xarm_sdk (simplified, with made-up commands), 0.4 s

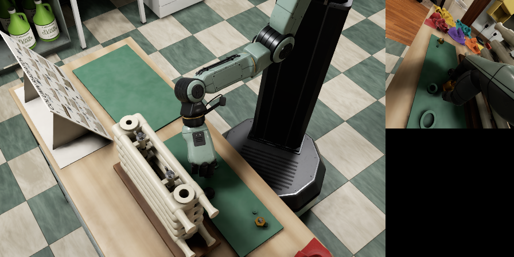R 583 -147 40, 0 0 -100, 82 57 0, 15, tips 20 31 149, 21 77 150, 8 53 85, -13 48 76. Base. Camera 1227 77 1126, -56 -23 -79, -38 93 0
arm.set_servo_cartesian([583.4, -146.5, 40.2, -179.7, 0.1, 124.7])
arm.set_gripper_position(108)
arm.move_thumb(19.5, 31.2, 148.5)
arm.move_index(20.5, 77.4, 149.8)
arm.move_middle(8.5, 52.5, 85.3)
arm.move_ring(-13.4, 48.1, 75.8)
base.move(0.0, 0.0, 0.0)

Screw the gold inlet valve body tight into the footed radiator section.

arm.set_servo_cartesian([598.0, -139.5, 98.1, -179.8, 0.2, 127.6])
arm.set_gripper_position(1)
arm.move_thumb(21.6, 51.0, 143.5)
arm.move_index(23.5, 58.4, 144.8)
arm.move_middle(8.5, 52.6, 78.5)
arm.move_ring(-13.3, 49.2, 71.0)
base.move(0.1, 0.0, 0.0)
